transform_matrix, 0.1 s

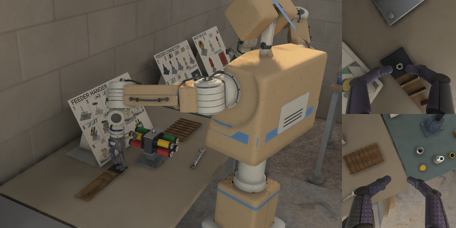R 388 -366 243, 34 -6 -94, -17 -99 0, 34, tips 0 -26 146, 0 25 146. L 449 285 14, 0 0 -100, -97 25 0, 25, tips 0 21 130, 0 -20 131. Base. Camera -615 1138 894, 61 -67 -43, -72 -69 4
right matrix: 0.927 -0.167 0.337 0.388 -0.157 -0.986 -0.057 -0.366 0.342 0.000 -0.940 0.243; gripper: 0.034; thumb: 0.000 -0.026 0.146; index: 0.000 0.025 0.146
left matrix: -0.253 -0.967 0.001 0.449 -0.967 0.253 0.000 0.285 0.000 -0.001 -1.000 0.014; gripper: 0.025; thumb: 0.000 0.021 0.130; index: 0.000 -0.020 0.131
base: 0.000 0.000 0.000

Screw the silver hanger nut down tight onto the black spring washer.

right thumb: 0.000 -0.025 0.146
left matrix: -0.255 -0.967 0.002 0.449 -0.967 0.255 -0.001 0.285 0.001 -0.002 -1.000 0.003
